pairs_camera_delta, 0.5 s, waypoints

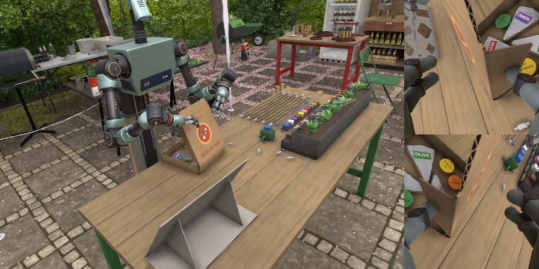R -64 -24 1284, 54 25 81, 78 -51 -36, 83, tips 0 -51 146, 12 49 147, -12 49 146. L 61 -114 1427, -36 90 -24, -27 14 95, 83, tips 0 51 145, 12 -48 146, -12 -49 147. Base. Camera 832, -8 -87 -48

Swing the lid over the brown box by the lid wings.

R: position x=-32 y=+12 z=+41 rotation rx=-2.3 ry=-3.5 rz=-4.9 grip=-5 thumb thumb_x=+0 thumb_y=+5 thumb_z=+0 index index_x=+0 index_y=+0 index_z=+0 middle middle_x=+0 middle_y=+0 middle_z=+0 | L: position x=-43 y=+17 z=+30 rotation rx=-1.4 ry=+4.6 rz=-0.3 grip=-16 thumb thumb_x=+0 thumb_y=-5 thumb_z=+1 index index_x=+0 index_y=+0 index_z=+0 middle middle_x=+0 middle_y=+0 middle_z=+0 | base forward=+0 left=+0 turn_left=+0.0
